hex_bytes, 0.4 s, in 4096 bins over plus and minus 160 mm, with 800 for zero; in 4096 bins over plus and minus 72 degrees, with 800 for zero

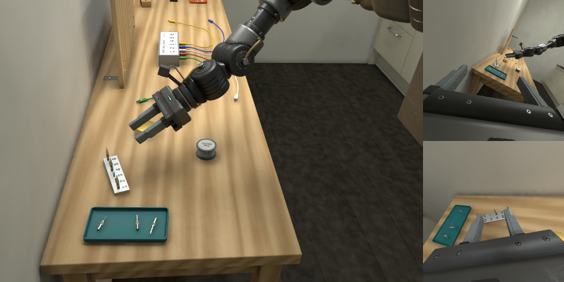R -148 554 764, -79 50 -34, -39 0 92, 46. L -105 481 213, -35 7 94, 92 -15 35, 110. Base. Camera 666, 3 60 80, 100 -5 0

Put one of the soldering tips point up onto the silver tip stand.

done
